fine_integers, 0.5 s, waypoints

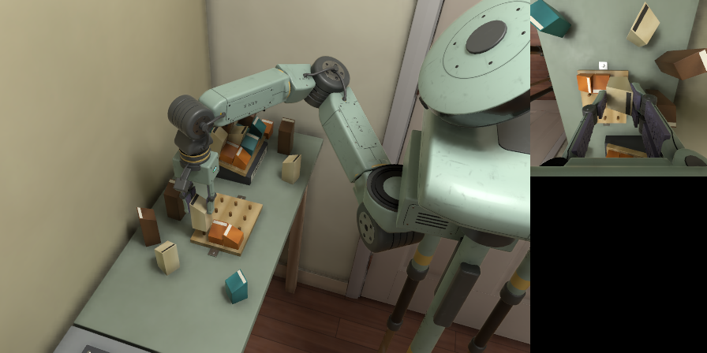R 645 28 124, 0 0 -100, 100 -4 0, 36. Base. Camera 310 713 932, 19 -70 -69, -96 -28 2
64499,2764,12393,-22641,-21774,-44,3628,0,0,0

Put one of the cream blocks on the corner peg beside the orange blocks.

64392,2707,8216,-22638,-21771,-61,30,-1,-4,0
